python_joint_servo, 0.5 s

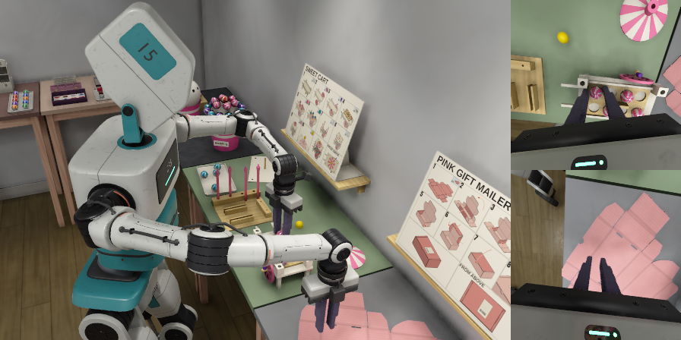R joints 103 27 -121 66 -68 72 -84, 583 -224 108, 0 0 -100, 89 45 0, 20. L joints 78 38 -85 102 81 -90 105, 454 158 84, 0 0 -100, 67 -74 0, 35. Torso joints 372. Base. Camera 481 -1050 1054, -8 85 -52, 99 10 1
right.servo_j([1.793, 0.468, -2.110, 1.150, -1.193, 1.263, -1.471])
right.gripper.move(0.020)
left.servo_j([1.365, 0.667, -1.476, 1.774, 1.410, -1.568, 1.838])
left.gripper.move(0.035)
torso.move(0.372)
base.move(0.000, 0.000, 0.000)

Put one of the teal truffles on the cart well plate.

left.servo_j([1.446, 0.688, -1.407, 1.806, 1.501, -1.672, 1.854])
